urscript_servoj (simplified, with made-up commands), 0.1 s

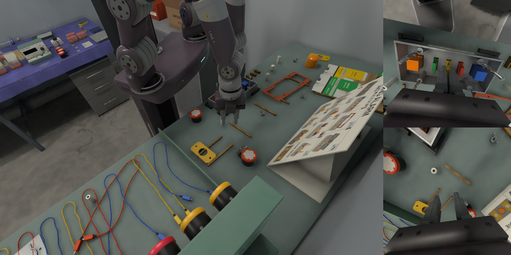R joints -9 15 32 113 1 19 73, 363 -140 101, 0 0 -100, 90 43 0, 33. L joints -25 17 40 120 2 4 3, 289 84 54, 0 0 -100, 34 94 0, 7. Torso joints 761. Base. Camera 534 -581 618, -41 51 -75, 86 49 -13
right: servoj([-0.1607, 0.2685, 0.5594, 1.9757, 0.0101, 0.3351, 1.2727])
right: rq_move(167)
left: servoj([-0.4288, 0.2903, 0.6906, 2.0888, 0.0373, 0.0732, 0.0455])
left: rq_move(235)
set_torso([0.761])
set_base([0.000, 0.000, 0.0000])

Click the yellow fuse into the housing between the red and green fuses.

right: servoj([-0.1603, 0.2691, 0.5592, 1.9751, 0.0113, 0.3357, 1.2711])
left: servoj([-0.4295, 0.2909, 0.6937, 2.0844, 0.0492, 0.0704, 0.0343])
left: rq_move(254)
set_base([0.000, 0.000, -0.0001])
